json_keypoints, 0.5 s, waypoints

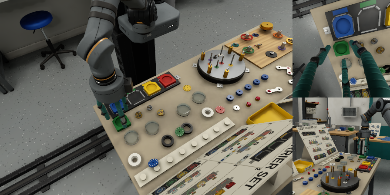R 498 -364 44, 0 0 -100, -49 87 0, 72. Base. Camera 907 -438 616, -58 27 -77, 51 86 -8
{"arm": {"points": [498.2, -364.2, 164.4, 520.5, -404.0, 44.2, 475.2, -323.9, 44.6]}, "base": [0.0, 0.0, 0.000]}

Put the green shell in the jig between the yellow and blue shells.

{"arm": {"points": [498.8, -363.0, 142.2, 519.2, -404.4, 22.3, 476.9, -322.7, 22.1]}}
